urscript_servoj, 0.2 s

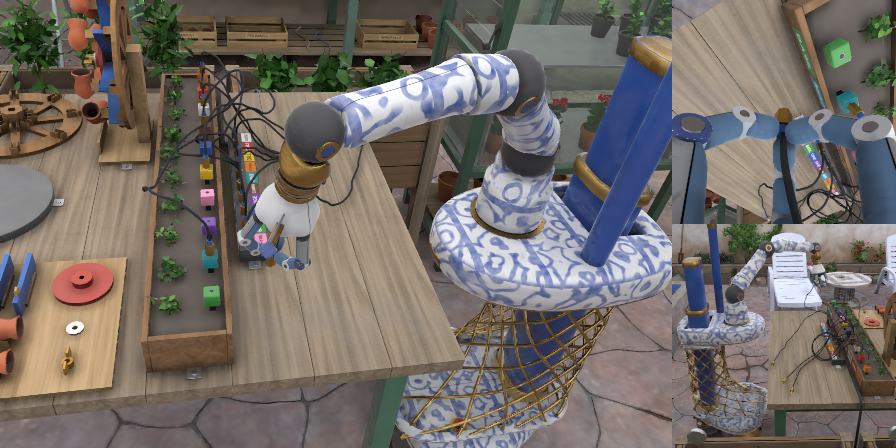R joints -46 43 -35 61 9 77 74, 600 217 202, 16 -20 -97, 54 -81 25, 6, tips 0 -13 134, 8 6 132, -8 5 132. Torso joints 491. Base. Camera 697 869 805, -22 -75 -63, -97 21 9
servoj([-0.7983, 0.7531, -0.6073, 1.0629, 0.1614, 1.3401, 1.2970])
rq_move(245)
set_thumb([0.000, -0.013, 0.134])
set_index([0.008, 0.006, 0.132])
set_middle([-0.008, 0.005, 0.132])
set_torso([0.491])
set_base([0.000, 0.000, 0.0000])

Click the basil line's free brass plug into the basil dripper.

servoj([-0.6976, 0.8557, -0.5611, 0.8941, 0.1860, 1.3416, 1.1925])
rq_move(255)
set_thumb([0.000, -0.002, 0.126])
set_index([-0.002, -0.001, 0.124])
set_middle([0.001, -0.001, 0.124])
set_base([0.000, 0.000, -0.0001])
